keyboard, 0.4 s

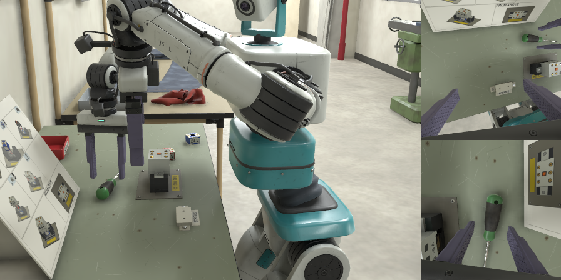R -266 488 1207, 0 100 0, -100 0 8, 65. L -140 296 920, -3 96 29, -11 -30 95, 128. Base. Camera 538, 0 31 95, 100 -1 0

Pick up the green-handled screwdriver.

R> f29 w1
